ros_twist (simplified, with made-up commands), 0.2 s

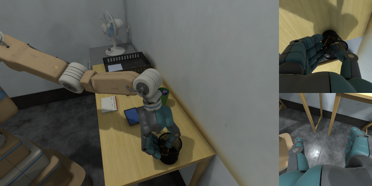R 613 -327 -18, 38 65 -66, 88 -48 3, 156, tips 0 -96 181, 43 93 184, 14 93 184, -14 93 184, -43 93 184. L 769 320 89, 24 -6 -97, 84 52 17, 23, tips 0 28 181, 43 -21 184, 14 -21 184, -14 -21 184, -43 -21 184. Camera 872 -4 614, -39 67 -63, 88 48 -4

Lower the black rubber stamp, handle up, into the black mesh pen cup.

right_twist: {linear: {x: 0.000, y: 0.000, z: 0.000}, angular: {x: 0.00, y: 0.00, z: 0.00}}
right_gripper: {position: 0.156}
right_thumb: {thumb_x: 0.000, thumb_y: 0.000, thumb_z: 0.000}
right_index: {index_x: 0.000, index_y: 0.000, index_z: 0.000}
right_middle: {middle_x: 0.000, middle_y: 0.000, middle_z: 0.000}
right_ring: {ring_x: 0.000, ring_y: 0.000, ring_z: 0.000}
right_little: {little_x: 0.000, little_y: 0.000, little_z: 0.000}
left_twist: {linear: {x: 0.001, y: 0.003, z: -0.043}, angular: {x: 0.00, y: 0.00, z: 0.00}}
left_gripper: {position: 0.008}
left_thumb: {thumb_x: 0.000, thumb_y: 0.000, thumb_z: 0.000}
left_index: {index_x: 0.000, index_y: 0.000, index_z: 0.000}
left_middle: {middle_x: 0.000, middle_y: 0.000, middle_z: 0.000}
left_ring: {ring_x: 0.000, ring_y: 0.000, ring_z: 0.000}
left_little: {little_x: 0.000, little_y: 0.000, little_z: 0.000}
